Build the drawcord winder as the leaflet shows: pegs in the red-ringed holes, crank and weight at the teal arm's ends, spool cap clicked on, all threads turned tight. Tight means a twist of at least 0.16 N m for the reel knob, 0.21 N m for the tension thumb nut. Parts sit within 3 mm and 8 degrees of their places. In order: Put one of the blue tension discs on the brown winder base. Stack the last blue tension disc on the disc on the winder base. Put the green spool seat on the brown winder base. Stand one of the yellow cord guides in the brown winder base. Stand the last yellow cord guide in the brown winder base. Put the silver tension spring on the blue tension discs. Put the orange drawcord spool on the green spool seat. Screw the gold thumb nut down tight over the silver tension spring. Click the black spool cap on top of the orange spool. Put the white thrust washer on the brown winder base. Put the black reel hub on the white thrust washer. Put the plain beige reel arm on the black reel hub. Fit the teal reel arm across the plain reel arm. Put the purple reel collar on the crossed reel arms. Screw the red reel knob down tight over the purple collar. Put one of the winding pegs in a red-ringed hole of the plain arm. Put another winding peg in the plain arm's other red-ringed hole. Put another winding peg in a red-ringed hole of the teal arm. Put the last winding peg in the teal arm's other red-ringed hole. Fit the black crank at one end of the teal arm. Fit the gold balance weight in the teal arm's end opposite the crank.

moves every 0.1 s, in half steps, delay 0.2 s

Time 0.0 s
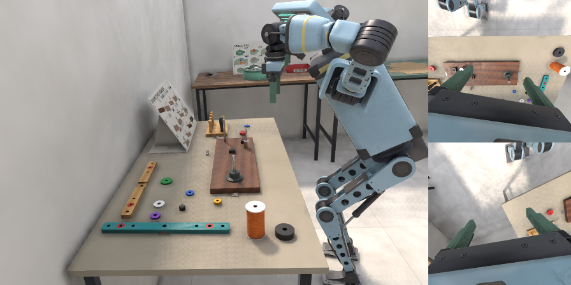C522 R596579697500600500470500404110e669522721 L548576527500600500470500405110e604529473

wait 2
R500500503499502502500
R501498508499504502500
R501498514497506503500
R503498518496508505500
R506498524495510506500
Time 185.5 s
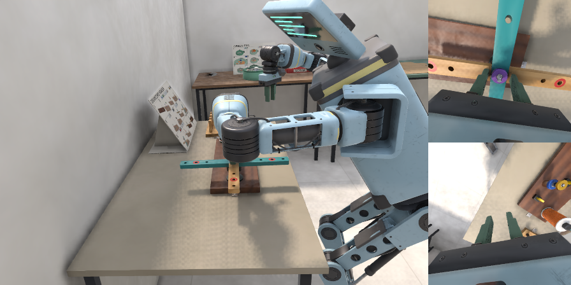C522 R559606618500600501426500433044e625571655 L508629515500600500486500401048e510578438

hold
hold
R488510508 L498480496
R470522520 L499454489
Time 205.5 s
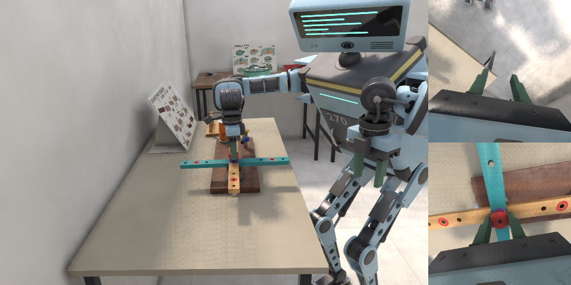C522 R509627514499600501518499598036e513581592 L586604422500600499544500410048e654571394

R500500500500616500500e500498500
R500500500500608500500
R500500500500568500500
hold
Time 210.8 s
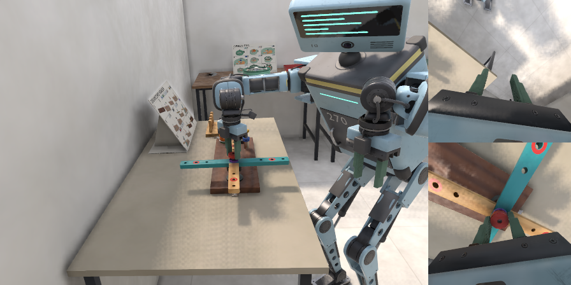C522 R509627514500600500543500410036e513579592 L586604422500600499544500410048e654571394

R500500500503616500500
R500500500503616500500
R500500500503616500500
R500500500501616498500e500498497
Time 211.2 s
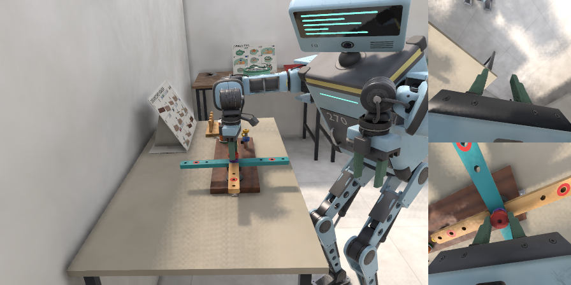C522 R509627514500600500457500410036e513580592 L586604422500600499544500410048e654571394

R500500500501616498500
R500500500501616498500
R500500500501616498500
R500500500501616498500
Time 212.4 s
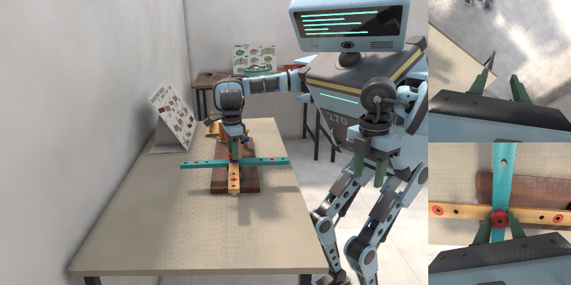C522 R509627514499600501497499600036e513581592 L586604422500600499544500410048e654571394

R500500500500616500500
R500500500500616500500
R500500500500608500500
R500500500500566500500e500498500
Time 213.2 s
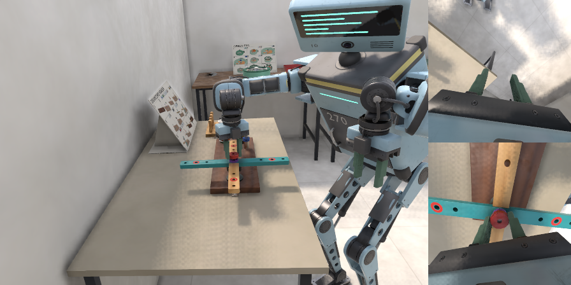C522 R509627514499600500595500531036e513582592 L586604422500600499544500410048e654571394

hold
hold
hold
R500500500500492500500
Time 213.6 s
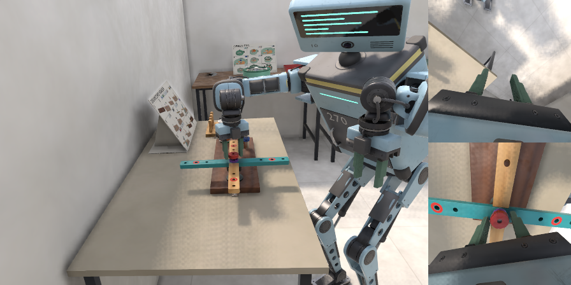C522 R509627514499600500595500530046e513582592 L586604422500600499544500410048e654571394

R500500500500450500500
R500500500500408500500
R500500500500388500500
R500500500500384500500
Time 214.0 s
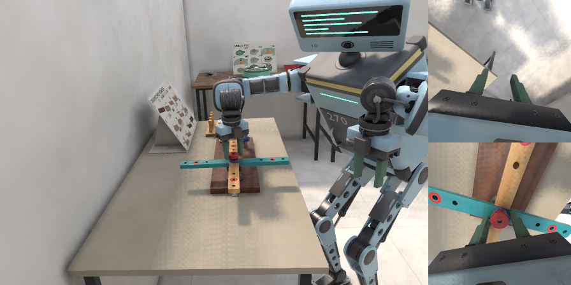C522 R509627514499600501578500562046e513582592 L586604422500600499544500410048e654571394

R500500500500384500500e499490502
R500500500498384499500
R500500500498384499500
R500500500500384500500
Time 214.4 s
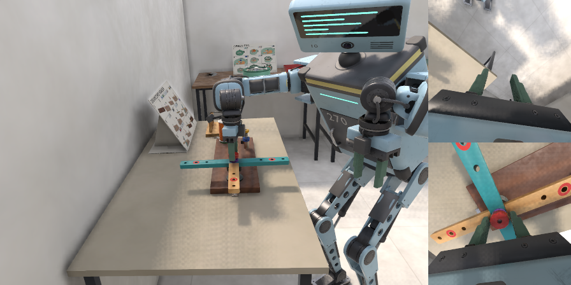C522 R509627514500600500501500600046e513581592 L586604422500600500544500410048e654571394

R500500500500384500500
R500500500500384500500
R500500500500384500500e500492503
R500500500498384499500
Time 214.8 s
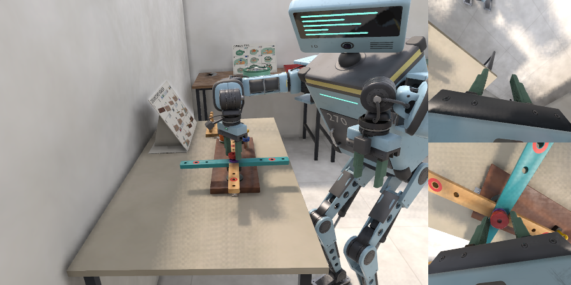C522 R509627514500600501423499564046e513581592 L586604422500600499544500410048e654571394

R500500500498386499500
R500500500500384500500
R500500500500384500500
R500500500498384499500
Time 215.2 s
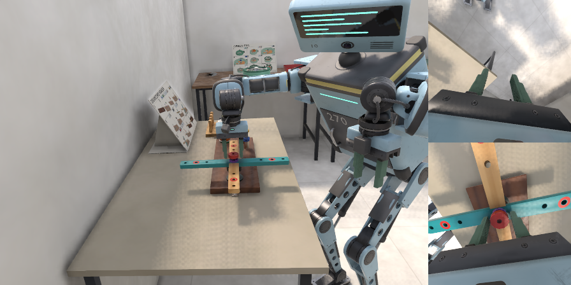C522 R509627514500600501402500481046e513580592 L586604422500600499544500410048e654571394

R500500500498384499500e500496503
R500500500498384499500
R500500500500384500500
R500500500500384500500
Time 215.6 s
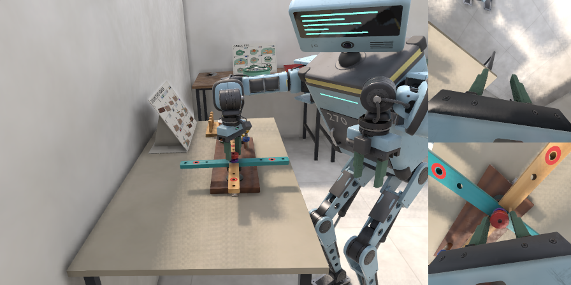C522 R509627514500600501453501412046e513580592 L586604422500600499544500410048e654571394

R501500498498384499500e500494500
R500500500498384499500
R500500500499386502500
R500500500499384502500
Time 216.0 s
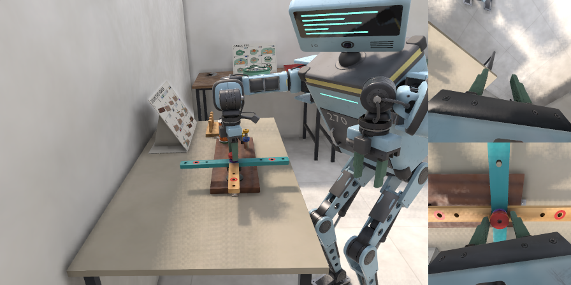C522 R509627514500600501539500408046e513579592 L586604422500600499544500410048e655571394

R500500500500384500500
R500500500500392500500
R500500500500434500500
R500500500500478500500
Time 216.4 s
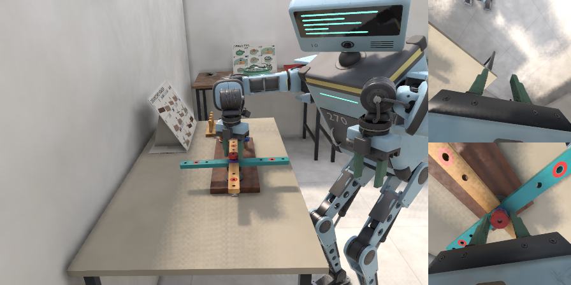C522 R509627514500600500595500469046e513579592 L586604422500600499544500410048e655571394

hold
hold
R500500500500500500460
R500500500500500500460
R500500500500500500461
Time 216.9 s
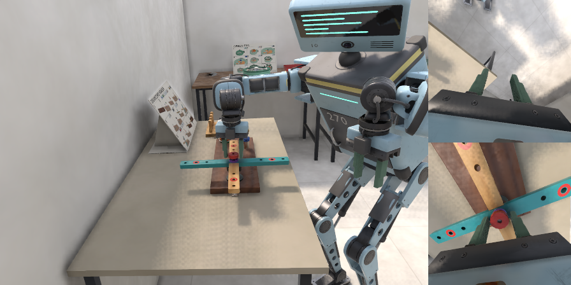C522 R509627514500600500598500479045e513579592 L586604422500600499544500410048e655571394

hold
R500500500500508500500
R500500500500550500500e499490502
R500500500500594500500
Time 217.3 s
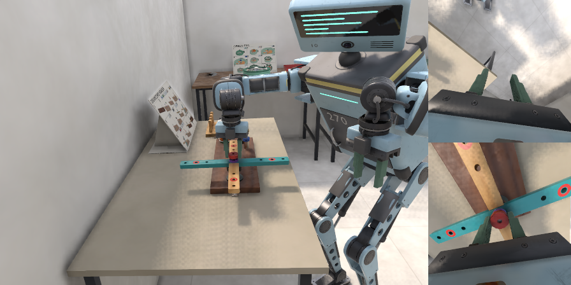C522 R509627514500600500598500478036e513579592 L586604422500600499544500410048e655571394

R500500500500612500500
R500500500500616500500
R500500500501616498500
R500500500501616498500
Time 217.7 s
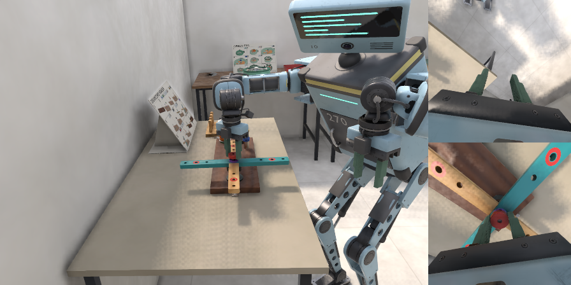C522 R509627514500600500561500421036e513579592 L586604422500600499544500410048e654571394

R500500500502616501500
R500500500503616500500
R500500500501616498500
R500500500503616500500
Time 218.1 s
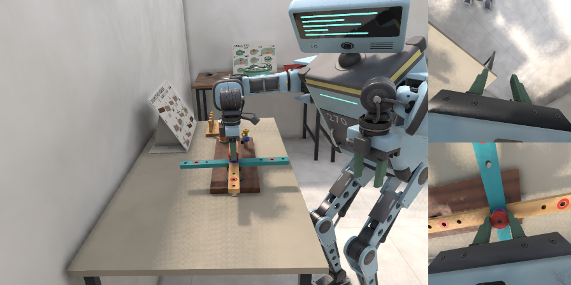C522 R509627514500600500478500403036e513580592 L586604422500600499544500410048e654571394

R500500500503616500500e500496500
R500500500501616498500
R500500500501616498500
R500500500501616498500
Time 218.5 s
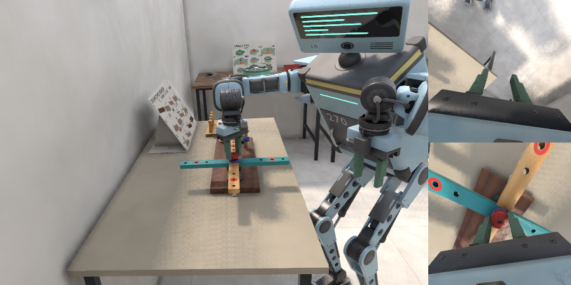C522 R509627514499600500410500456036e513580592 L586604422500600499544500410048e654571394

R500500500501616498500
R500500500501616498500
R500500500501616498500
R500500500501616498500
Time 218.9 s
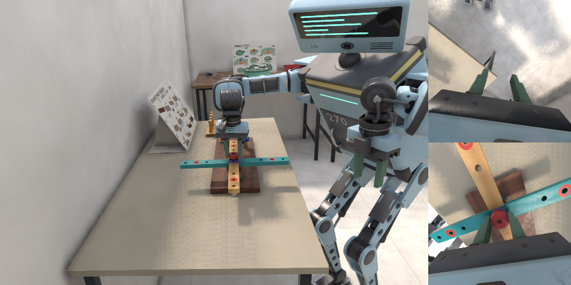C522 R509627514499600500409499542036e513581592 L586604422500600499544500410048e654571394

R500500500501614498500e500494500
R500500500501616498500
R500500500501616498500
R500500500500616500500
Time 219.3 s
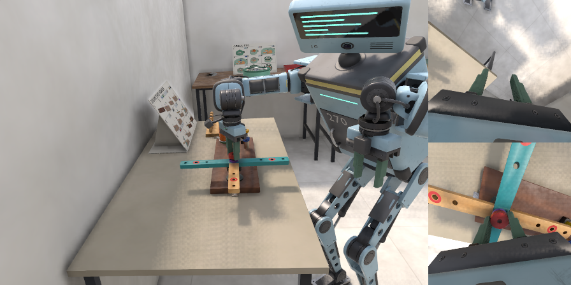C522 R509627514499600500474499597036e513580592 L586604422500600499544500410048e654571394

R500500500500616500500
R500500500501616498500
R500500500501616498500
R500500500500608500500
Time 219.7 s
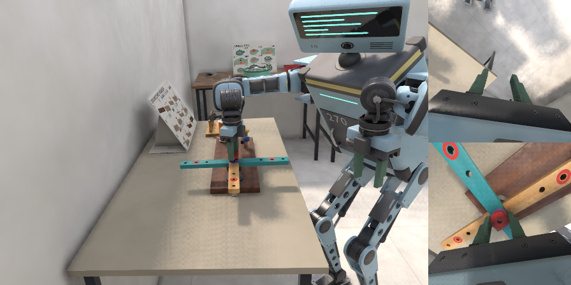C522 R509627514499600500559500581036e513582592 L586604422500600499544500410048e654571394

R500500500500566500500
R500500500501524498500
hold
hold
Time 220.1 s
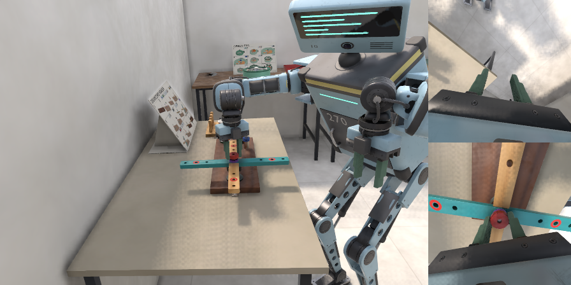C522 R509627514500600500595500531036e513582592 L586604422500600499544500410048e654571394

R500500500500500500510
hold
hold
hold
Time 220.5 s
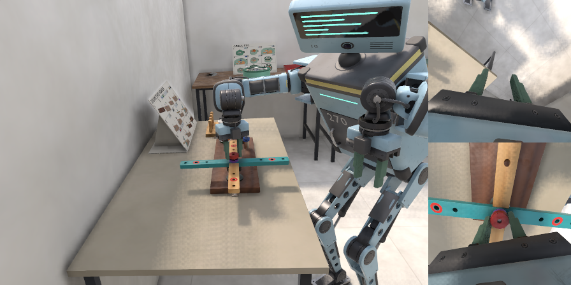C522 R509627514499600500595501530046e513582592 L586604422500600499544500410048e654571394

R500500500501492498500
R500500500501454498500
R500500500500414500500
R500500500499398502500e500492503
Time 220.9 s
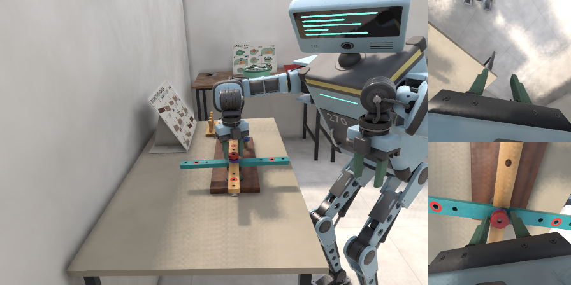C522 R509627514500600501590500545046e513582591 L586604422500600499544500410048e654571394

R500500500498394499500
R500500500498394499500
R500502500500394500500
R500500500500394500500
